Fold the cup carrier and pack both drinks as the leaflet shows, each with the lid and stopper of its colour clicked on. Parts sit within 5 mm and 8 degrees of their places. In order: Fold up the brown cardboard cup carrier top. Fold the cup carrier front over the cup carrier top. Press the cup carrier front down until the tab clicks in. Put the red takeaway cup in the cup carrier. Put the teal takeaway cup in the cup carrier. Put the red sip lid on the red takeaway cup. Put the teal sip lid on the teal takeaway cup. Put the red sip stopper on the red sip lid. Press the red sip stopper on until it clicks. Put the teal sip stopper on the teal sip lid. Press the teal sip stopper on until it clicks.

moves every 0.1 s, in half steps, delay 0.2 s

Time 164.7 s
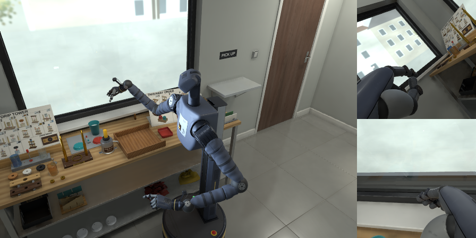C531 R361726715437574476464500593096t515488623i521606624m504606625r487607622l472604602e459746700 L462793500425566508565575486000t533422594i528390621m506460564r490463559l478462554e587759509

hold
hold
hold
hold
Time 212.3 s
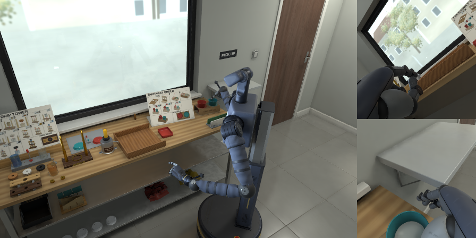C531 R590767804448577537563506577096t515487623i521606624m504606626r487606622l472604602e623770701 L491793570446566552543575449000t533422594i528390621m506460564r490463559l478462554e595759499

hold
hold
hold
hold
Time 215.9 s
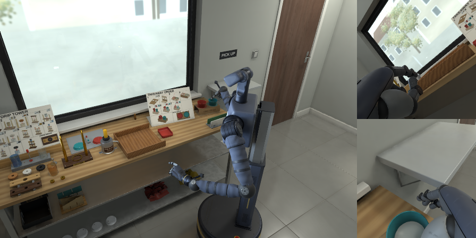C531 R590767804448577537563506577096t515487623i521606624m504604626r487605622l472604603e623770701 L491793570446566552543575449000t533422594i528390621m506460564r490463559l478462554e595759499

Rm502478461r505468452l506456453
Rm501495481r502494469l505483461
Rm501499494r500500493l500500479
Rm500500498r500501495l501500495
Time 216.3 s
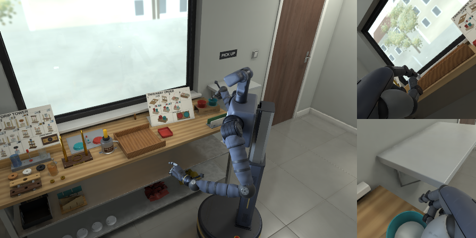C531 R590767804448577537563506577072t515487622i516605624m506544581r490540578l478539581e623770701 L491793570446566552543575449000t533422594i528390621m506460564r490463559l478462554e595759499

Rl500500497
hold
hold
hold
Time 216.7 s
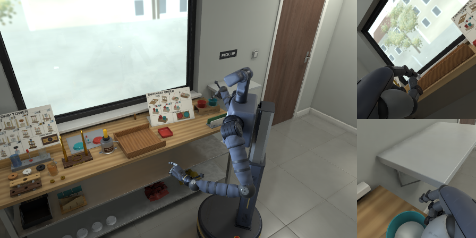C531 R590767804448577537563506577072t515487623i515606624m506543575r490540567l479538561e623770701 L491793570446566552543575449000t533422594i528390621m506460564r490463559l478462554e595759499

hold
hold
hold
R499498498t500504502i500495502
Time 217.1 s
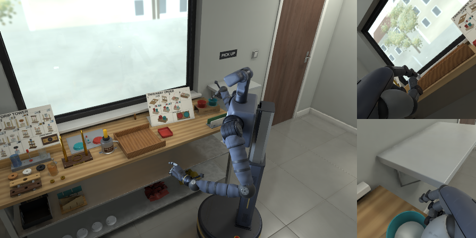C531 R590767804448577537563506577072t515487623i515606624m506543574r490541566l479539560e623770701 L491793570446566552543575449000t533422594i528390621m506460564r490463559l478462554e595759499

R496486495499498498500t500503501i500497501e508494505
R489472489499494498500t500503501
R480450480502488499500
R469432469502484499500
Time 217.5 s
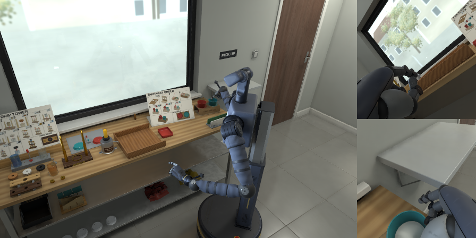C531 R590765804448577537563506578068t515490623i515602625m506543574r490541566l479539560e623769702 L491793570446566552543575449000t533422594i528390621m506460564r490463559l478462554e595759499

R459422458502480499500
R451422450501478497500e500482528
R442430443501476497500e497482527
R436440437499476498500e489486523
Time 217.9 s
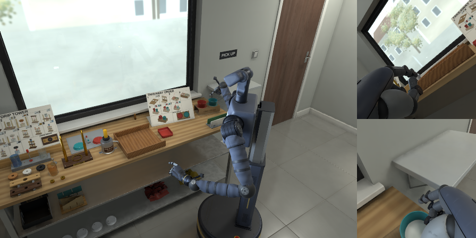C531 R584752797445577532554504584067t515491624i515603625m506543574r490541566l479539560e623767705 L491793570446566552543575449000t533422594i528390621m506460564r490463559l478462554e595759499

R431452430500476500500e484490519
R428460427502476499500e482492515
R425468426501476497500e480492514
R424474424499476498500e475492514
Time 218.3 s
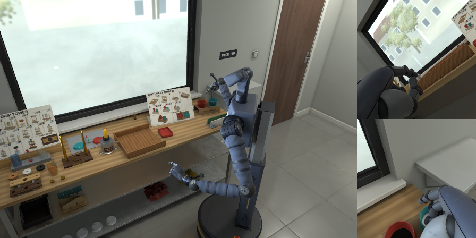C531 R570739783441578523539503592067t515491624i515603625m506543574r490541566l479539560e622764710 L491793570446566552542575449000t533422594i528390621m506460564r490463559l478462554e595759499

R424482424500476500500e474494510
R425488426502476499500
R432492432501480497500
R442496443499482498500
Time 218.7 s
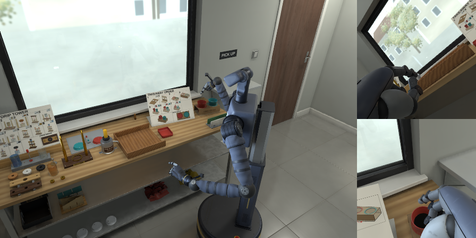C531 R553733766439578513522501597067t515491624i515603625m506543574r490541566l479539560e617762713 L491793570446566552543575449000t533422594i528390621m506460564r490463559l478462554e595759499

R462500461500488500500
R478500476500492500500
hold
R497500499
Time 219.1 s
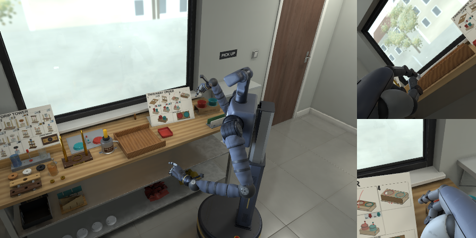C531 R541732754439579506510500599067t515491624i515603625m506543574r490541566l479539560e611762714 L491793569446566552543575449000t533422594i528390621m506460564r490463559l478462554e595759499

hold
R500500500
B501500501
B506500507
